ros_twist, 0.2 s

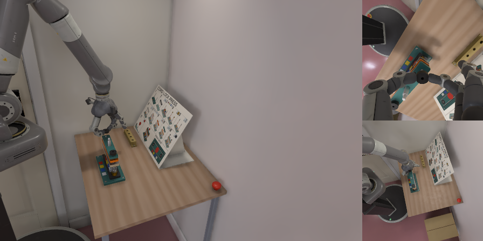R 421 -94 944, 2 0 -100, 100 7 2, 23, tips 0 -25 157, 30 94 176, 0 22 159, -30 98 175. Base. Camera -228 -884 1543, 77 45 -46, 54 -84 9

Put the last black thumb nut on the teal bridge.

twist: {linear: {x: -0.002, y: 0.001, z: -0.057}, angular: {x: 0.00, y: 0.00, z: 0.00}}
gripper: {position: 0.008}
thumb: {thumb_x: 0.000, thumb_y: 0.000, thumb_z: 0.000}
index: {index_x: 0.000, index_y: 0.000, index_z: 0.000}
middle: {middle_x: 0.000, middle_y: 0.000, middle_z: 0.000}
ring: {ring_x: 0.000, ring_y: 0.000, ring_z: 0.000}
cmd_vel: {linear: {x: 0.000, y: 0.000}, angular: {z: 0.00}}
